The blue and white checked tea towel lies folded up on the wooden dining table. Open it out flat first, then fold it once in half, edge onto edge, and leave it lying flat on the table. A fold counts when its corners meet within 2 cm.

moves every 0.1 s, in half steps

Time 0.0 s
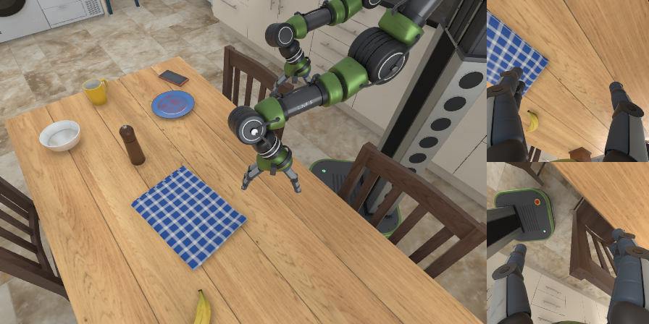C550 R548675477500600500401500513126t500425646i512574647m488574647e605600520 L522674373500600500599500487126t500575645i512426647m488426647e581595410

R502498501t500501500i500499500m500499500 L503498502t500499500i500501500m500501500
R498496503502504501500t500509500i500491500m500491500 L496498499498496503500t500491500i500509500m500509500
R489492505502510504500t500512500i500488500m500488500 L488498497494490508500t500488500i500512500m500512500
R480488508504516505500t500511500i500489500m500489500 L477496492491480513500t500489500i500511500m500511500
R472486510503522507500t500510499i500490499m500490499 L466494489488474518500t500489500i500511500m500511500
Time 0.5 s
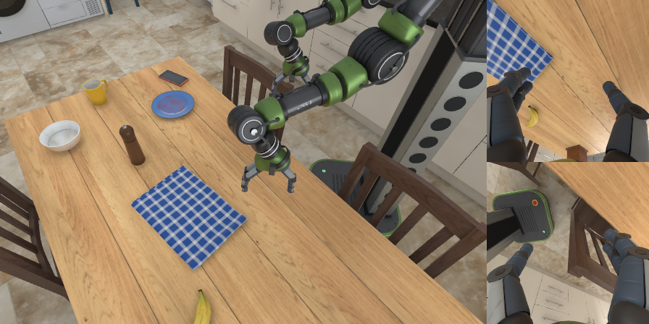C550 R546674478498600502402498520107t500437646i512561647m488561647e604600521 L519674372495600497600505494108t500563646i512438647m488438647e581595410

R466482511504526508500t500511500i500489500m500489500 L461492486487468520500t500489500i500511500m500511500
R464482510504528508500t500511500i500489500m500489500 L458492486487466523500t500489500i500511500m500511500
R465480513506528509500t500512500i500488500m500488500 L460490485487464523500t500489500i500511500m500511500
R465480513504528508500t500511500i500489500m500489500 L461490486487462523500t500489500i500510500m500510500
R467478514503530509500t500511500i500489500m500489500 L464488485490462522500t500493500i500506500m500506500
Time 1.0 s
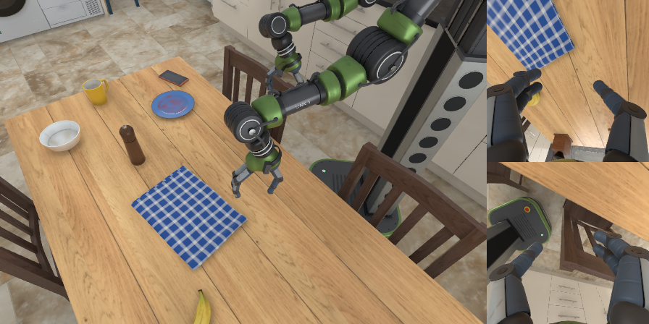C550 R537670480494600506408492539075t500454646i512545647m488545647e602599521 L509672368482597484596521519076t500547646i512454647m488454647e579594409

R467478514503530509500t500511500i500488500m500488500 L466486486491462520500t500498500
R469476513504530508500t500512500i500488500m500488500 L467486488492462519500t500494500i500505500m500505500
R469476513503530507500t500512500i500488500m500488500 L469484489492460519500t500484498i500513499m500513499
R469476513501530506500t500512500i500488500m500488500 L472486491495460518500t500495500i500504500m500504500
R471478514501528506500t500505499i500496499m500496499 L475484490497458519500t500503500i500498500m500498500
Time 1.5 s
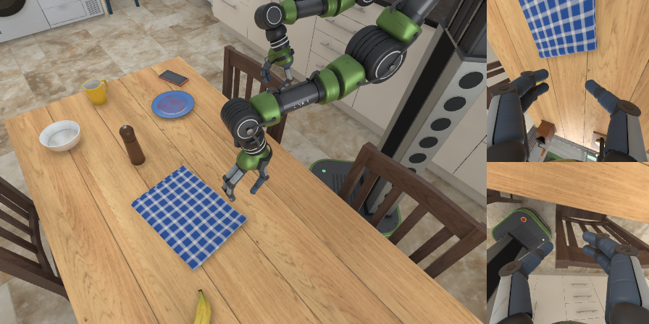C550 R530666483490599510420486559041t500470646i512529647m488529647e601599522 L502670365475593472582536545056t500536645i512462647m488462647e578594409

R473478515501528506500t500515496i500488497m500488497 L477484492498458518500
R474478514501530506500t500505499i500496499m500496499 L478484493499458516500t500506500
R475476515502530504500t500512497i500490498m500490498 L480484494499458516500
R475476512501530503500t500497501i500502501m500502501 L482484495500458514500
R477476513499528504500t500495501 L483484496500458514500
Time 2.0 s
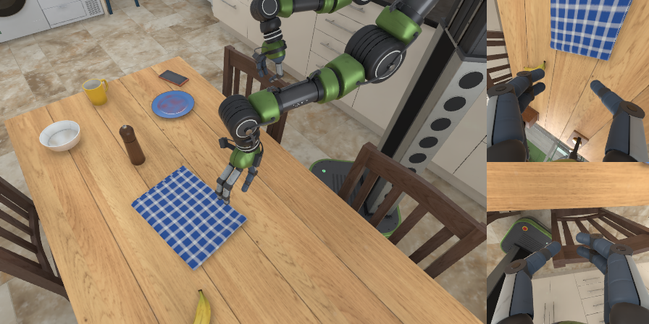C550 R524661486490599514436483575025t500479644i512521645m488521645e599598523 L496667363475589463559545567069t500544646i512457647m488457647e578593408

R477476513499528504500 L484484499503458514500
R478476514498528503500t500496501 L486486500505458513500
R478476512498528503500t500499501 L487486501505458513500
R478476512498530503500 L489486502507458512500
R479476513499530502500 L489486505508458510500
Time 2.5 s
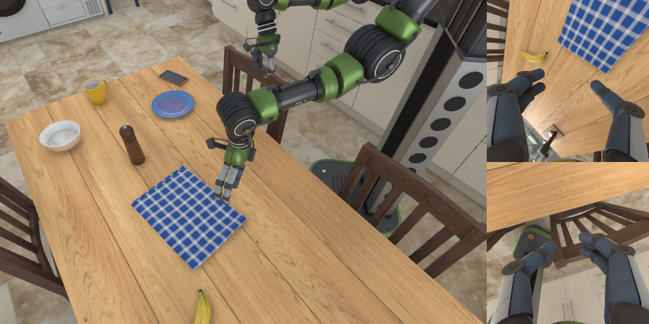C550 R518656488491598515454483587034t500474645i512525646m488525646e597597524 L493664362480589459530546584069t500544646i512457647m488457647e577592407

R481476514497528501500 L490486508508458510500
R482474512497528501500 L491486510510458509500
R481474511496528502500 L492486512510458509500
R481474511496528502500 L492486512512458508500
R482476512494528501500 L493488514513458509500
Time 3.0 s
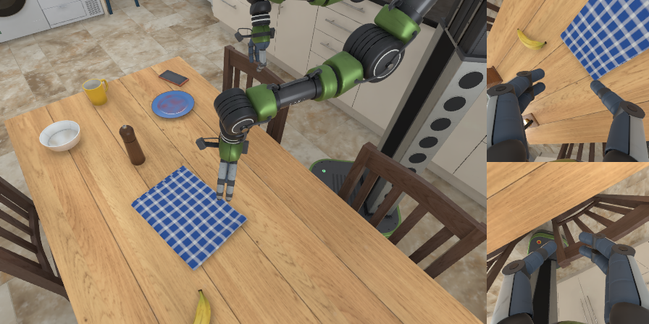C550 R514651490494599514474485595034t500474645i512525646m488525646e596597526 L491662364487591460499540592069t500544646i512457647m488457647e576592407

R483476510494528501500 L492486516514458507500
R483476510494526501500 L490486518517458507500
R483474510494526501500 L489486519517460507500
R483474510493526500500 L490486522518460505500
R484474509494526498500 L492486523518460505500
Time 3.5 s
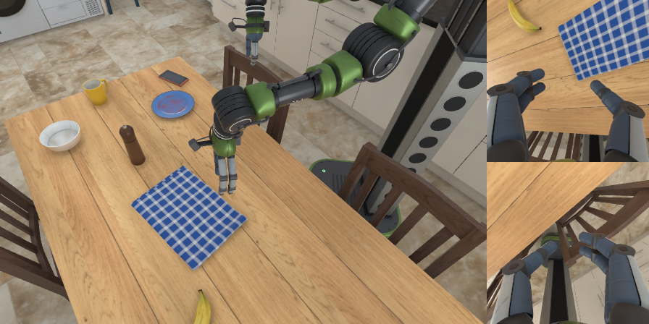C550 R510646492496599511494489599034t500474645i512525646m488525646e594596527 L488660368494595469468527591069t500544646i512457647m488457647e575591406

R484474509493526500500 L490484525519460503500
R486474507493526500500 L489484527521462505500
R487474508493526500500 L488482528521462505500
R487474508491526499500 L490482529522464503500
R487476508491524499500 L490482529521466502500
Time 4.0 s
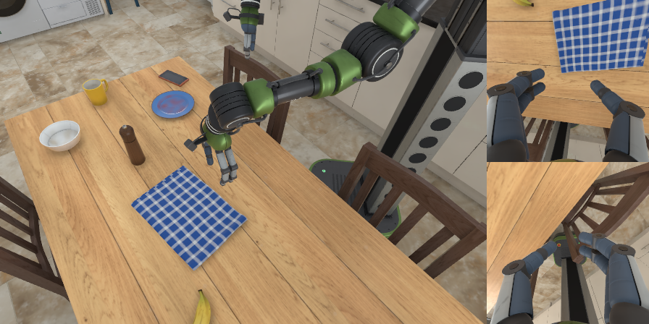C550 R506640493499600505514495599034t500474645i512525646m488525646e593596528 L486656374499599484442512581069t500544646i512457647m488457647e575591406

R488478507493520500500 L489484527521470502500
R491480506494518498500 L490486525518474502500
R492482504494516498500 L493486522516478501500
R494484506496514499500 L495488518513480502500
R495486504496510499500 L496488517512484501500
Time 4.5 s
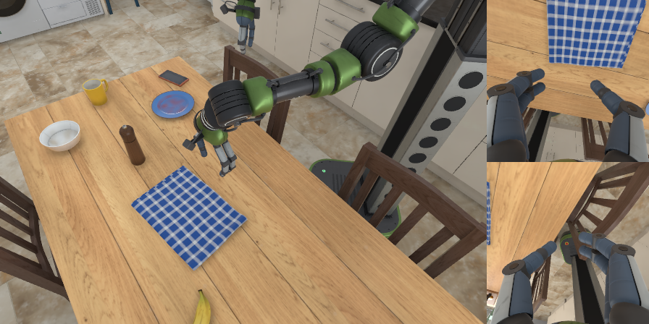C550 R503637494500600501526499597034t500474645i512525646m488525646e592595529 L483654379500600496428503570069t500544646i512457647m488457647e574590406

R498490503497508501500 L498490513509488501500
hold
hold
L502498501
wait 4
R505498503 L507496504
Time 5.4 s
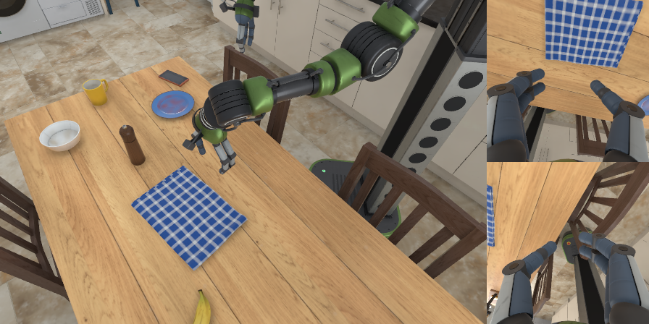C550 R503636494500600500529500596034t500474646i512525646m488525646e592595529 L482653380500600500426500567069t500544646i512457647m488457647e574590406

hold
R505496503
L503496502
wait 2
R503500502
R503504502 L502502501
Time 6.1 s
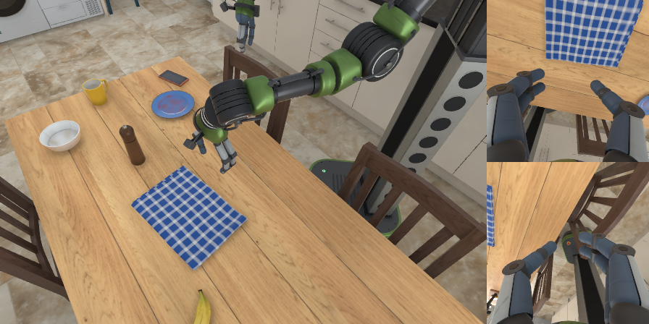C550 R503636494500600500529500596034t500474645i512525646m488525646e592595529 L483653381500600500426500567069t500544646i512457647m488457647e575591406

R503514502e496514499 L503512502e494510498
R503528502e496528499 L503526502e494526498
R503540502e496542499 L503538502e494540498
R501550503e496546499 L502550501e494544498
R501558503e497548501 L502556501e494546498
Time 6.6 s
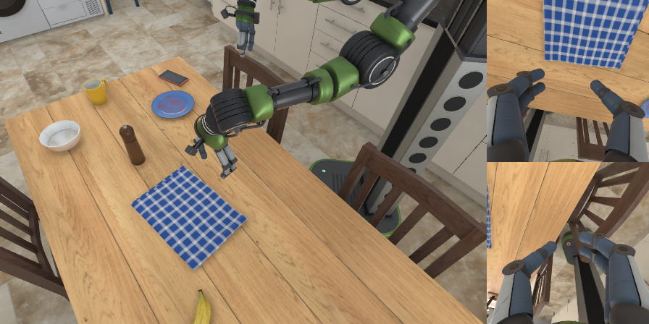C550 R503642494500600500529500596034t500474645i512525646m488525646e592602529 L483660380500600500426500567069t500544646i512457647m488457647e575597406

R502558501e497548501 L503558502e494546498
R503550502e497548501 L503550502e496546499
R503546502e496548499 L503546502e496546499
R503548502e496548499 L503546502e494546498
R503548502e496548499 L503546502e494546498
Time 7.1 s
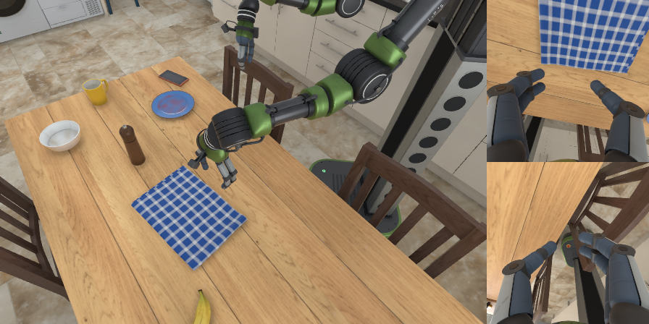C550 R503654495500600500529500596034t500474645i512525646m488525646e592612529 L483672380500600500426500567069t500544646i512457647m488457647e574607406

R502548501e496548499 L503548502e494546498
R502546501e496548499 L502546501e494546498
R502548501e496548499 L502548501e494546498
R503550502e497548501 L502548501e494546498
R503548502e497548501 L503546502e496546499
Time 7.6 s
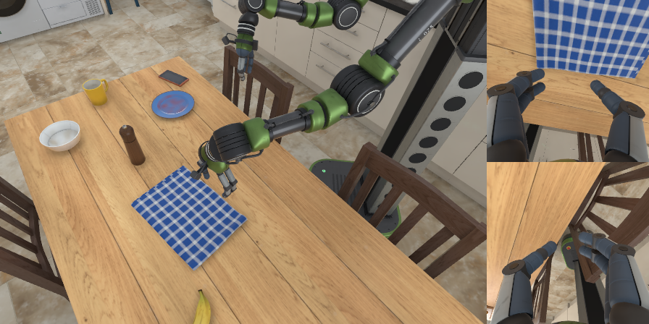C550 R503665495500600500529500596034t500474645i512525646m488525646e592623529 L483683380500600500426500567069t500544646i512457647m488457647e574618406

R503548502e496548499 L503546502e496546499
R502546501e496548499 L503544502e496546499
R502546501e496548499 L503544502e496546499
R502546501e496548499 L503546502e496546499
R503548502e497548501 L503548502e496546499
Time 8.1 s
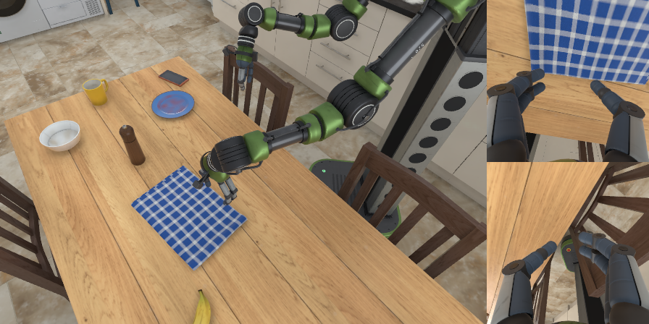C550 R503676495500600500529500596034t500474645i512525646m488525646e592634529 L483693380500600500426500567069t500544646i512457647m488457647e574629406

R503546502e497548501 L502546501e494546498
R503544502e496548499 L502544501e494546498
R502538501e496548499 L502536501e496548499
R502530501e494540498 L503528502e496540499
Re496524499 L503516502e496524499
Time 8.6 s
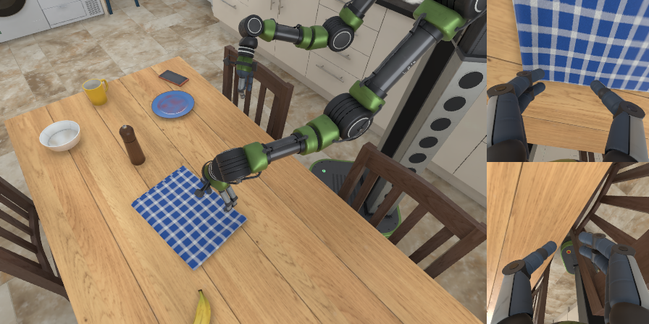C550 R503685495500600500529500596034t500474645i512525646m488525646e592645529 L483702380500600500426500567069t500544646i512457647m488457647e575640406

hold
hold
hold
L502518501
L502538501
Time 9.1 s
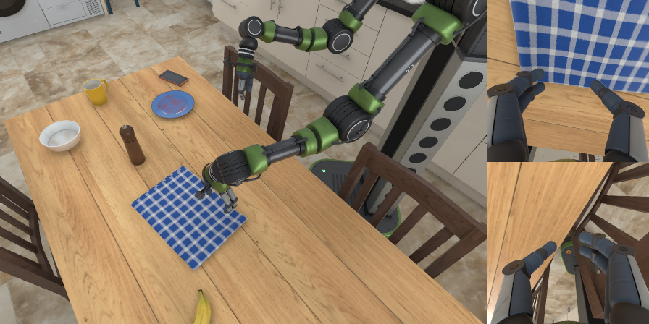C550 R503686495500600500529500596034t500474645i512525646m488525646e592646529 L483705380500600500426500567069t500544646i512457647m488457647e574641406

L502550501
R502500501 L502548501
L503538502500500500500
L503528502
hold
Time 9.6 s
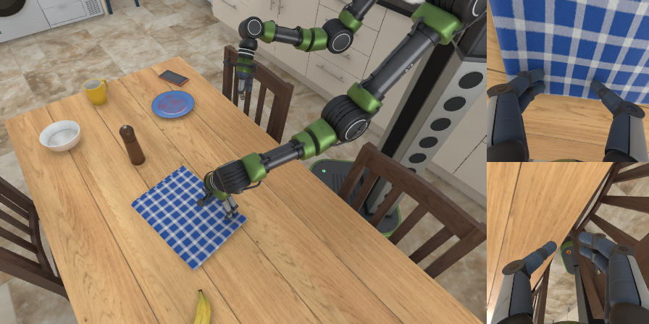C550 R503686494500600500529500596034t500474646i512525646m488525646e592646529 L483715380500600500426500567069t500544646i512457647m488457647e573640405

L502506501
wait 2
L503502502
L503502502500500500500
hold
L505502503
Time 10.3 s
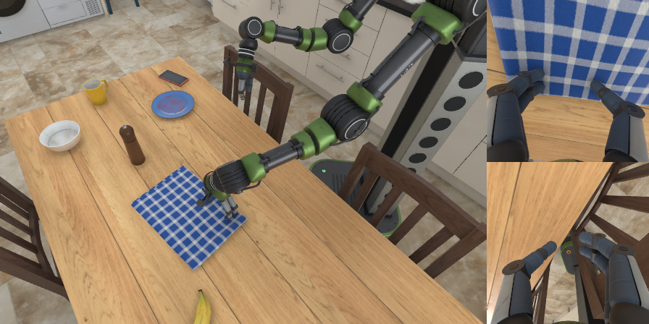C550 R503686495500600500529500596034t500474645i512525646m488525646e592646529 L483715380501600500425501567069t500544646i512457647m488457646e572639405

L515504510
L527506521500502500500
L544506535500504500500
L557506544500506500500
L569506551500508500500
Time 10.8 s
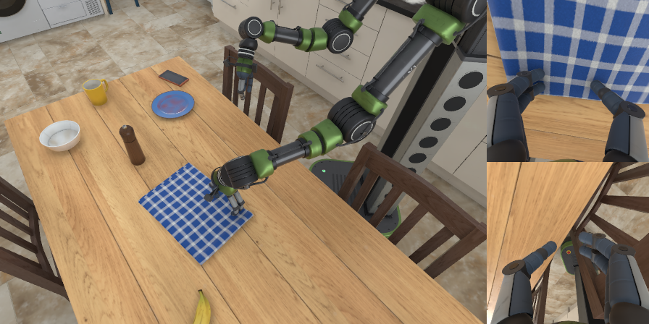C550 R503686495500600500529500596034t500474645i512525646m488525646e592646529 L490715386500600499427501568069t500544645i512457647m488457646e579645409

L576506556
L582506560501508498500
L587506564501508498500
L593506570503510499500
L596506572503510499500
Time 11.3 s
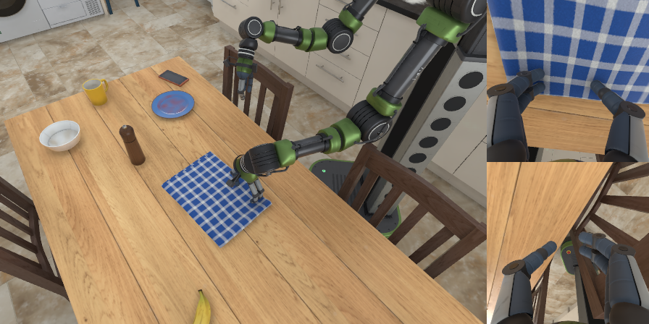C550 R503686495500600500529500596034t500474646i512525646m488525646e592646529 L507715398500600499431501573069t500544645i512457647m488457646e597654418

L594506571501510498500
L591506566501508498500m500499501
L581504559500508500500
L571506553
L560506543501506498500
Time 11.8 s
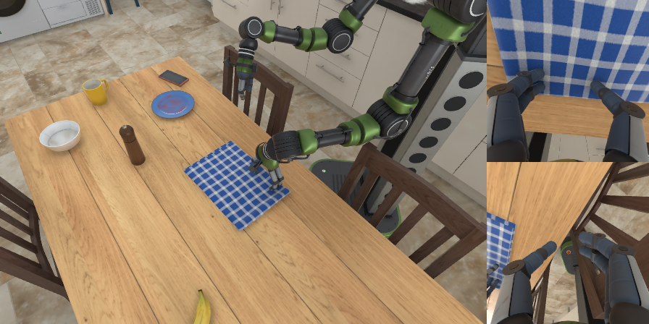C550 R503686495500600500529500596034t500474645i512525646m488525646e592646529 L522715410500600499435501576070t500544645i512457647m488457647e615659427

L547506534
L531506521
L518506512
hold
hold
hold
